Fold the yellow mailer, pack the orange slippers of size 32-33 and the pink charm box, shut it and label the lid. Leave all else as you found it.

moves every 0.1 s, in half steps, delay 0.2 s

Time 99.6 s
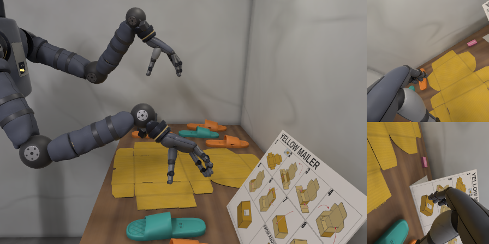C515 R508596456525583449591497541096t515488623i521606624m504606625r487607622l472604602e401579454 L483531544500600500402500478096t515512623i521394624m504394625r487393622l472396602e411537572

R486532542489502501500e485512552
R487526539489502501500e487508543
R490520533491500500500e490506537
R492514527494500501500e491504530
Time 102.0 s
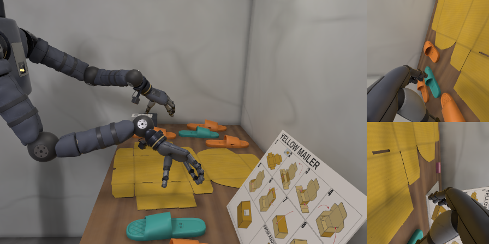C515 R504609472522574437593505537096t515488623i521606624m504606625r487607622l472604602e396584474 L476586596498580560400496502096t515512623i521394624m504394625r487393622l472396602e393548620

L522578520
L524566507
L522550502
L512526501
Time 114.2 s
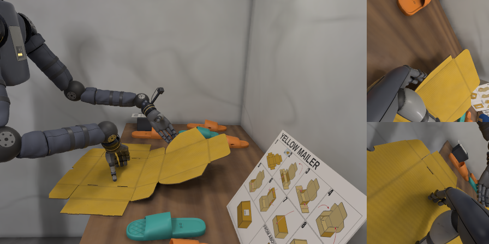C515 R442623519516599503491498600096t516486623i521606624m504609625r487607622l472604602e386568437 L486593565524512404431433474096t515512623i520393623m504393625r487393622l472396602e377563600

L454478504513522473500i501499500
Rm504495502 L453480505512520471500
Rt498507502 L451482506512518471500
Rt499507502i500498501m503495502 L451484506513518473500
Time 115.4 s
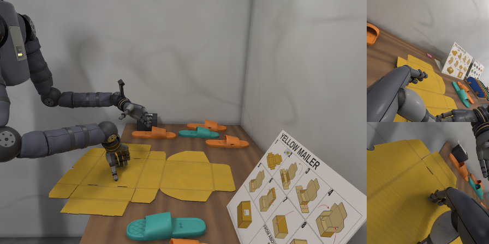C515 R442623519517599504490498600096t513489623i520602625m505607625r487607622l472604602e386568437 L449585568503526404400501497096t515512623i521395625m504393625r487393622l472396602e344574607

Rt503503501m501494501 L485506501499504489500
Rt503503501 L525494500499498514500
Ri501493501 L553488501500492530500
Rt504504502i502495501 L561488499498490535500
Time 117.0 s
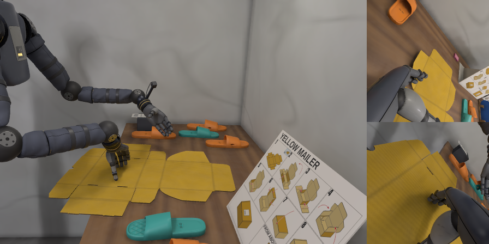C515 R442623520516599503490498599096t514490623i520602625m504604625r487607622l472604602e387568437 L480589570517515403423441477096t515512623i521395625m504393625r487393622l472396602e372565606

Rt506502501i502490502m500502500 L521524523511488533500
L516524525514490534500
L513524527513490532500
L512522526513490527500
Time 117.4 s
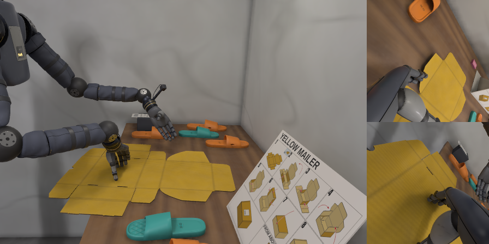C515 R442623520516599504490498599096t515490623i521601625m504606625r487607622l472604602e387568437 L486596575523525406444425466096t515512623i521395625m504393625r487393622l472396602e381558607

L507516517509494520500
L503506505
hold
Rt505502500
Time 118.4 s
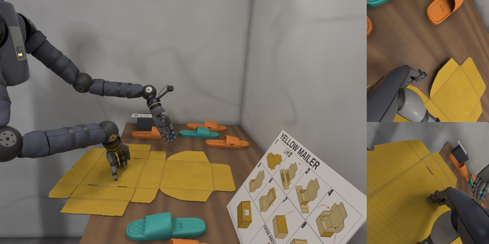C515 R442623520516599503490498599096t517489623i521601625m504606625r487607622l472604602e387568437 L488599578523534409457420459096t515512623i521395625m504393625r487393622l472396602e385554607

hold
Rt504502500i501491502
Rt505502500
Ri502493501
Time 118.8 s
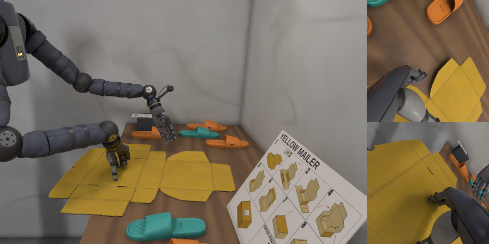C515 R442623520516599503490498599096t517490623i521600626m504606625r487607622l472604602e387568437 L488599578523534409457420459096t515512623i521395625m504393625r487393622l472396602e385554607

Ri502493501
Rt504503501
Rt503503501
Ri501491502
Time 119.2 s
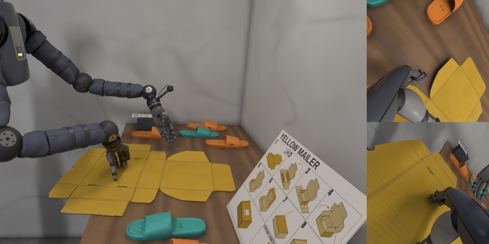C515 R442623519516599503490499599096t517490623i521601625m504606625r487607622l472604602e387568437 L488599578523534409457420459096t515512623i521395625m504393625r487393622l472396602e385554607

Rt502503501i501490503
Ri501489503
Ri501490502
Ri502491502
Rt502503500i502492501
hold
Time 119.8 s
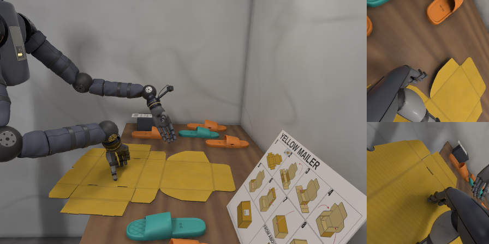C515 R442623520516599503490498599096t516489623i520600626m504606625r487607622l472604602e387568437 L488599578523534409457420459096t515512623i521395625m504393625r487393622l472396602e385554607

Rt502502500i502492502
Ri502491502
Ri502490502
Ri502490502
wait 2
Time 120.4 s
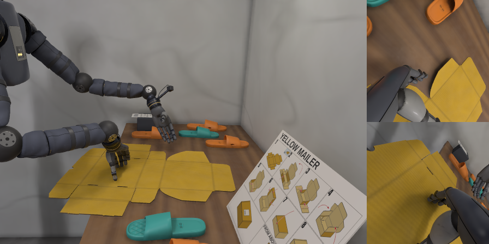C515 R442623519516599503490498599096t516490622i521601625m504606625r487607622l472604602e387568437 L488599578523534409457420459096t515512623i521395625m504393625r487393622l472396602e385554607

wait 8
L481508503512504501500
L463514507523508501500
Ri502490502 L451518511530510500500
L448520510530510500500
L452528508523508501500
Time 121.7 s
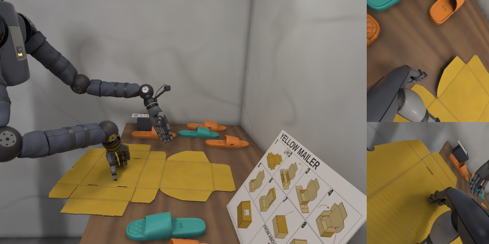C515 R442623519516599503490498599096t516490622i521601625m504606625r487607622l472604602e387568437 L481602580519547414454426450096t515512623i521395625m504393625r487393622l472396602e379557611

L462534505514504501500e468512520
L470538503507502501500
L473536501
L473524501
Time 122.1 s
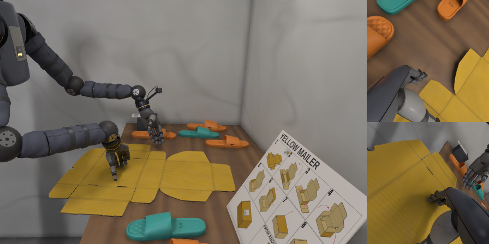C515 R442623520516599503490498599096t516489622i521601625m504606625r487607622l472604602e387568437 L472608582516557419453433443096t515512623i521395625m504393625r487393622l472396602e373560615

L471508502500498500500
L468504504500494500500
L467504506498490501500
L468504508499488503500
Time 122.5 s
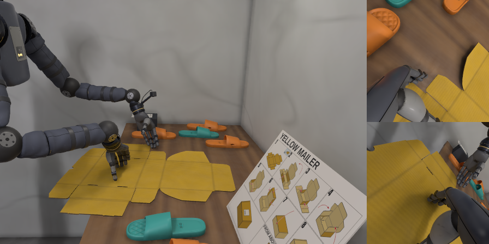C515 R442623520516599503490498599096t516489622i521601625m504606625r487607622l472604602e387568437 L466612582517558420453434442096t515512623i521395625m504393625r489394622l472396602e367562617

R495516491 L473502510499488503500r497499500
R491496484496504500500 L495486507r496499500
R483478477496508500500 L517468507497496504500
R452470478496506497500t499498501i499493502e460496465 L532464508489490501500
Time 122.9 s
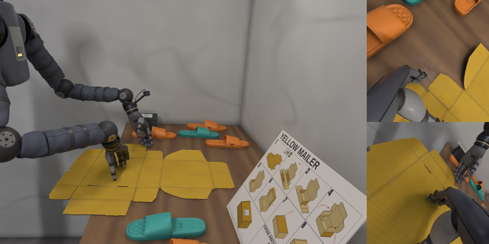C515 R441623519516599503490498599096t517491622i523600626m504606625r487607622l472604602e387568437 L460611584523557421457433439096t515512623i521395625m504393625r489393622l472396602e359565619

R421474484498504496500t497497501i499509499e440498460 L534476509480484502500r501500500
R400486488500502496500i499513497 L531486511474480503500r501500500
R398494492500500496500i499512497 L532488512474476503500
R406502494500500496500 L534490513474476503500
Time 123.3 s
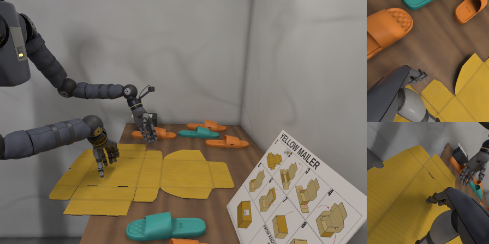C515 R426618515518598501494500600096t516488623i522599626m504606625r487607622l472604602e375567427 L468604586531548417465425444096t515512623i521395625m504393625r487393622l472396602e363563618

R422510494500500496500t500499500 L536490512472476504500
R452526496 L534492513472476504500
R481540499 L533492511474476503500
R498542501 L533494511474478503500
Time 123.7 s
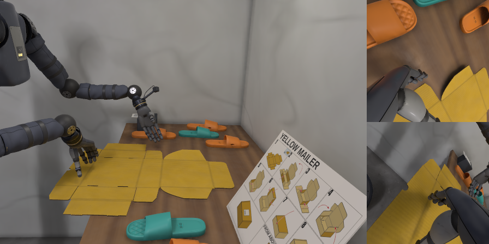C515 R411619514521598501494500600096t515488623i521606624m504606625r487607622l472604602e365566423 L475602588543534416475415453096t515512623i521395625m504393625r487393622l472396602e366563615

R500536500 L534496509474478503500
R500522500m500501500 L537502501477480503500
R500510500 L540510494482484501500
L544522485491490500500
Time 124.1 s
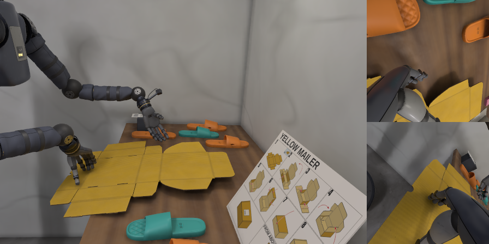C515 R410627514521598501494500600096t515487623i521606624m503606625r487607622l472604602e362566423 L483600590556519419484407468096t515512623i521395625m504393625r487393622l472396602e371563611

L548534476
Rm501501500 L545536473
L535532476
L519518485
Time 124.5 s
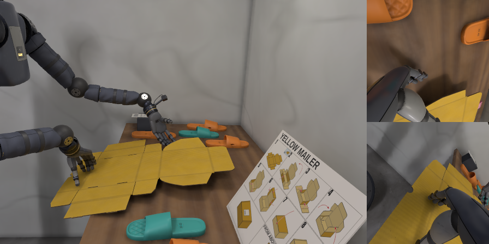C515 R410627514521598502494500600096t515488623i521606624m504606625r487607622l472604602e362567424 L494606585560514421486405473096t515512623i521395625m504393625r487393622l472396602e383558603

L506504494500500500500
hold
hold
hold
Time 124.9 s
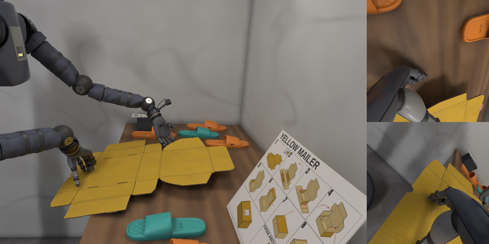C515 R410627514521598502494500600096t515488623i521606624m504606625r487607622l472604602e362567424 L496608583560514421486405473096t515512623i521395625m504393625r487393622l472396602e387556600

hold
hold
hold
hold
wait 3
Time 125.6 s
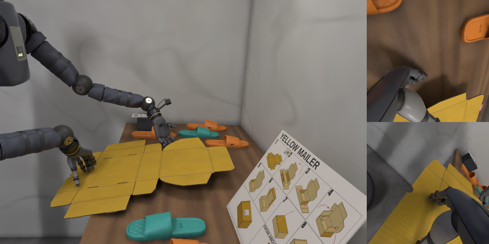C515 R410627514521598502494500600096t515488623i521606624m504607625r487607622l472604602e362567424 L496608583560514421486405473096t515512623i521395625m504393625r487393622l472396602e387556600

Rm499500500
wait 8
Rm500500501
hold
hold
hold
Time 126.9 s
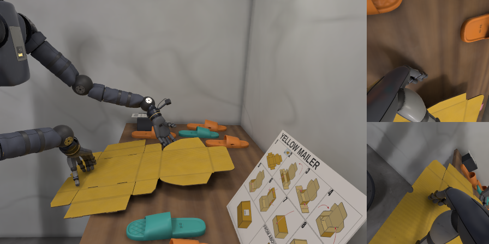C515 R410627514521598502494500600096t515488623i521606624m504606626r487607622l472604602e362567424 L496608583560514421486405473096t515512623i521395625m504393625r487393622l472396602e387556600

hold
hold
Rm500500499
hold
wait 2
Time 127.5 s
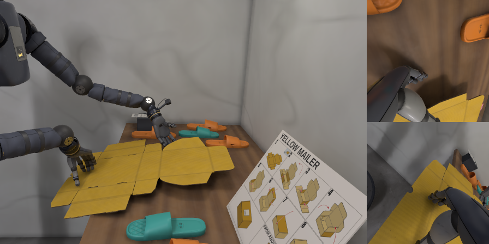C515 R410627514521598502494500600096t515488623i521606624m504607625r487607622l472604602e362567424 L496608583560514421486405473096t515512623i521395625m504393625r487393622l472396602e387556600

hold
hold
hold
Rm500500501
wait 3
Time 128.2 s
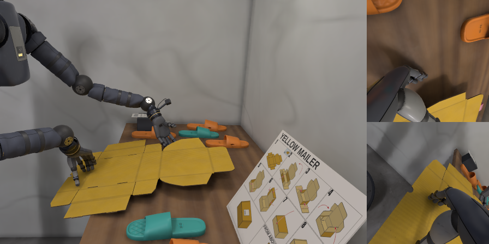C515 R410627514521598502494500600096t515488623i521606624m504606625r487607622l472604602e362567424 L496608583560514421486405473096t515512623i521395625m504393625r487393622l472396602e387556600

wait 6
Rm499500500
hold
hold
hold
R502498499 L512500480500502500500
L523500458500506500500
R502498499 L526500443500506500500
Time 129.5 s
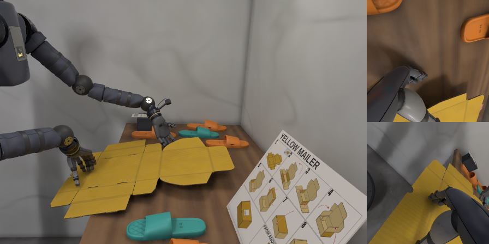C515 R410627514521598502494500600096t515487623i521606624m504606625r487607622l472604602e362567424 L496608583560514421486405472096t515512623i521395625m504393625r487393622l472396602e387556600

L521502438501504502500
L515502435
Rm500499500 L507500437
L504500444
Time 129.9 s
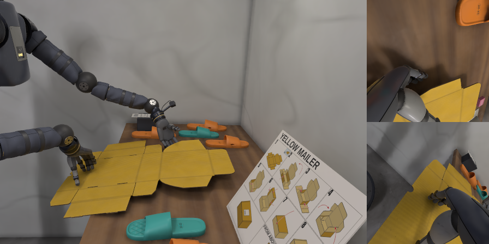C515 R410626514521598502494500600096t515487623i521606624m504607625r487607622l472604602e362566423 L501608571557514419485405473096t515512623i521395625m504393625r487393622l472396602e393552594

R500500500 L504500452
R500492500 L501500472
R500482500e495502503 L500500491
R502470504499504503500
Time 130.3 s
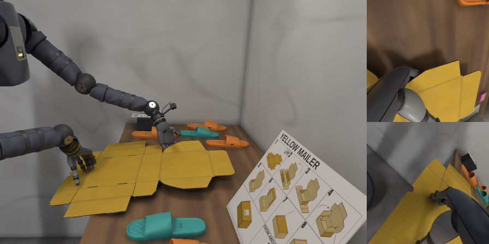C515 R410626514521598502494500600096t515487623i521606624m504607625r487607622l472604602e362566423 L502609559557514419485405473096t515512623i521395625m504393625r487393622l472396602e394552588

R508462507500506504500
R533466507500506504500
R558476507500504504500 Li500498499
R580488505498502505500
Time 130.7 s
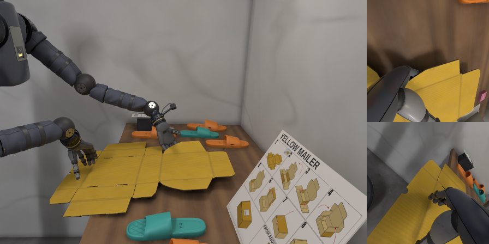C515 R411620514519598501496500600096t515487623i521606624m504606625r487607622l472604602e362567424 L502608559557514419485405473096t515512623i521395625m504393625r487393622l472396602e394553587

R591494505
R596500505
R588506503 Li500496498
R557520501 Li500495498
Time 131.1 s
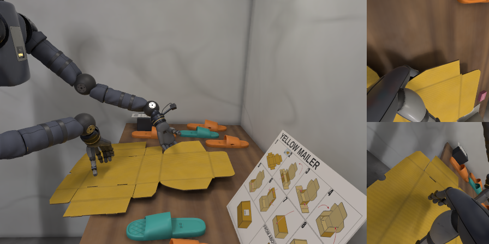C515 R429617515516599500498500600096t515487623i521606624m504606625r487607622l472604602e375567428 L502609559557514419486405473096t515512623i521397625m504393625r487393622l472396602e394553587

R525536500e506508519
R504538500500500500500e492510515 Li500494498
R500528500
R497520499 Ll500502501
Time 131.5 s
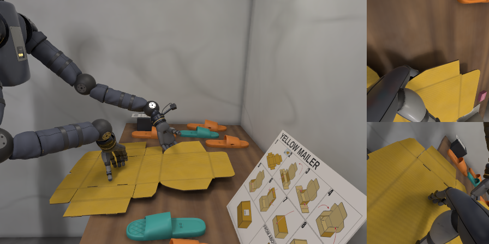C515 R440623515516599500498500600096t515487623i521606624m504606625r487607622l472604602e382568433 L502609559557514419486405473096t515512623i521395624m504393625r487393622l472396602e394553587

Rm500502501 Li500501500l500502501
Li500503501
hold
Rt500502501m501503501 L502498499501502497500l499500501
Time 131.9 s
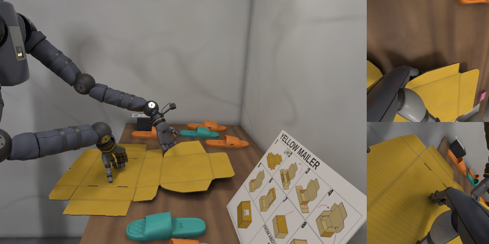C515 R440624516517599502498498600096t515487623i521606624m504605625r487607622l472604602e382568434 L501608559557514419485405473096t515512623i521393623m504393625r487393622l472396602e394553587

L493486499504506491500
L483472498508510482500l500502501e455540527
Rm501504501 L479468500510516476500l500501500
L480470502510524476500
